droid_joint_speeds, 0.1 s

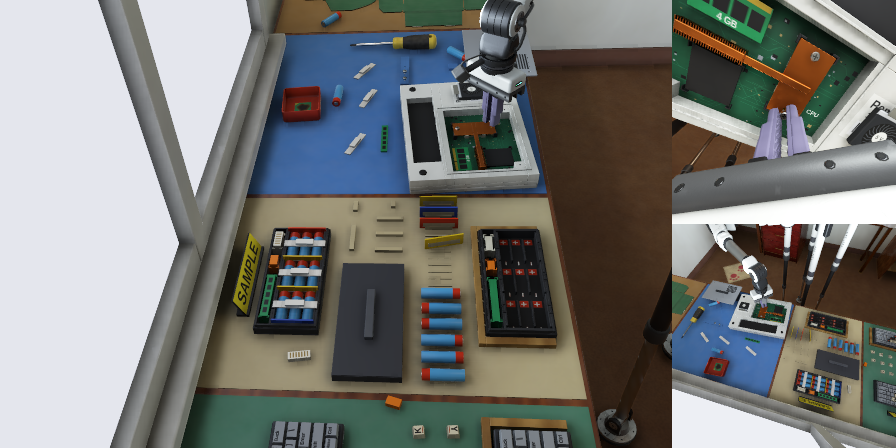R joints 26 88 -101 127 -99 82 -164, 545 229 814, 1 1 -100, 100 -8 1, 8. Torso joints 629. Base. Camera -135 1232 1679, 56 -46 -69, -69 -72 -8

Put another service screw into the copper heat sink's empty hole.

[0.03, -0.01, -0.03, 0.02, -0.02, -0.02, -0.01, 1.00, 0.000, 0.000, 0.000, 0.00]
